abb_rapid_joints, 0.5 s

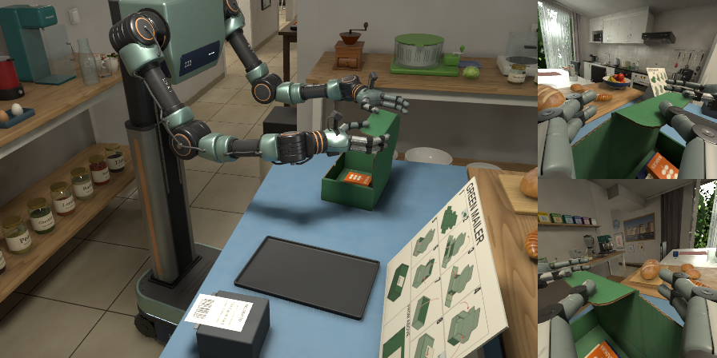R joints 27 4 75 83 -45 20, 728 -106 239, 73 69 1, 69 -72 -7, 87, tips 0 -53 145, 12 51 147, -12 51 147. L joints 27 1 76 80 -45 21, 727 88 238, 73 -69 1, -68 -73 8, 86, tips 0 53 145, 12 -50 147, -12 -51 147. Torso joints 763. Base. Camera 979 -1250 734, -39 78 -48, 90 43 -3
T_ROB_R: MoveAbsJ [26.8,3.9,75.3,82.6,-45.5,20.3], vmax, fine, tool0;
T_ROB_R: g_MoveTo 86.6;
T_ROB_R: Set_thumb [0.0,-52.9,145.2];
T_ROB_R: Set_index [11.5,50.9,146.8];
T_ROB_R: Set_middle [-11.5,50.6,146.6];
T_ROB_L: MoveAbsJ [26.5,1.5,75.6,80.2,-44.7,20.8], vmax, fine, tool0;
T_ROB_L: g_MoveTo 86.5;
T_ROB_L: Set_thumb [0.0,53.0,145.0];
T_ROB_L: Set_index [11.5,-50.4,146.7];
T_ROB_L: Set_middle [-11.5,-50.7,146.5];
Set_torso [763.4];
Set_base [0.0,0.0,0.0];

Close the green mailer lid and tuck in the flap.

T_ROB_R: MoveAbsJ [27.3,6.3,74.7,76.4,-46.2,31.3], vmax, fine, tool0;
T_ROB_R: g_MoveTo 84.3;
T_ROB_R: Set_thumb [0.0,-49.8,145.6];
T_ROB_R: Set_index [11.5,50.6,146.7];
T_ROB_L: MoveAbsJ [26.8,3.7,75.8,72.8,-45.1,32.5], vmax, fine, tool0;
T_ROB_L: g_MoveTo 84.1;
T_ROB_L: Set_thumb [0.0,49.9,146.1];
T_ROB_L: Set_index [11.5,-50.7,146.7];
T_ROB_L: Set_middle [-11.5,-51.4,147.1];
Set_base [-0.1,-0.1,0.0];
